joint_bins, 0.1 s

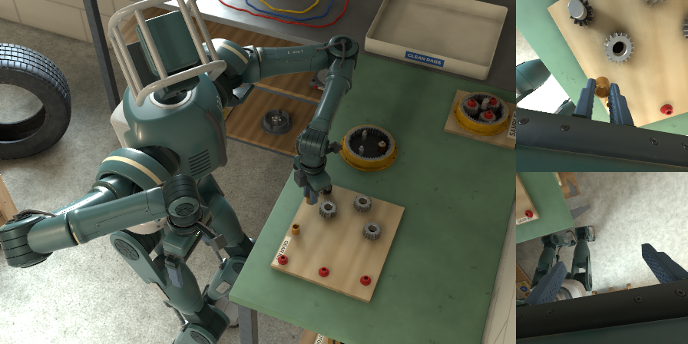R joints 18 118 16 126 -48 99 -141, 260 -326 335, 0 0 -100, 0 -100 0, 110. L joints 91 38 -98 123 -93 84 -41, 353 108 95, 1 1 -100, 81 -59 0, 20. Torso joints 410. Base. Camera 730 -944 1500, -29 58 -76, 90 43 -2

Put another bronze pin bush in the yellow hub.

128 128 128 128 128 128 128 255 128 143 128 129 128 129 120 22 128 128 128 128
